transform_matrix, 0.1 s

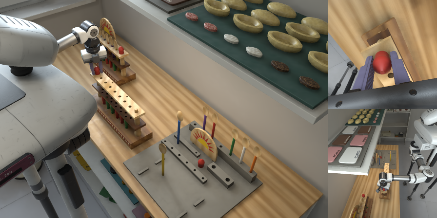R 637 355 200, 0 0 -100, 89 -45 0, 29. Base. Camera -81 -675 1101, 55 47 -69, 65 -76 0
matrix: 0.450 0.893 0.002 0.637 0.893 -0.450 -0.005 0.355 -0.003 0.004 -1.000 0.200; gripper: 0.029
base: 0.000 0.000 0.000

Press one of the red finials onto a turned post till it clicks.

matrix: 0.451 0.893 0.001 0.637 0.893 -0.451 -0.007 0.355 -0.005 0.004 -1.000 0.204; gripper: 0.000
